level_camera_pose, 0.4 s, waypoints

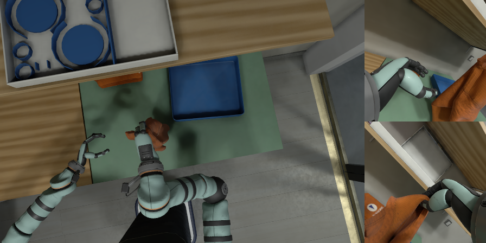R -111 703 57, -10 82 56, -14 -57 81, 0, tips 12 38 103, 19 43 105, 7 45 106. L -300 956 21, 91 28 30, 32 0 -95, 44, tips 13 -11 105, 17 -68 105, 3 -68 106. Base. Camera 1244, 0 99 11, 100 0 0
R472676264490582556486443581000t500500500i500500500m500500500 L425739255591528530532500405044t500500500i500500500m500500500 B500500500

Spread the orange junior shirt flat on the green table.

Rt505529481i497479487m497488493 L433736256594524526527500404042t500499500i500501500m500501500
